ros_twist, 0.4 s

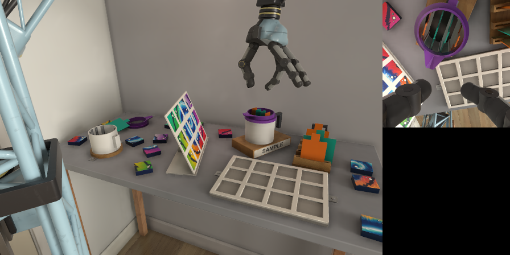R 133 -720 244, -6 15 -99, -93 -38 -1, 36, tips 0 -31 176, 30 125 157, 0 29 178, -30 125 157. Base. Camera -460 -209 420, 84 -38 -39, -43 -90 -5

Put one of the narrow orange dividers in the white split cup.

twist: {linear: {x: -0.156, y: -0.212, z: -0.039}, angular: {x: -0.20, y: -0.09, z: 0.29}}
gripper: {position: 0.037}
thumb: {thumb_x: 0.000, thumb_y: 0.000, thumb_z: 0.000}
index: {index_x: 0.000, index_y: 0.000, index_z: 0.000}
middle: {middle_x: 0.000, middle_y: 0.000, middle_z: 0.000}
ring: {ring_x: 0.000, ring_y: 0.000, ring_z: 0.000}
cmd_vel: {linear: {x: 0.000, y: 0.000}, angular: {z: 0.000}}
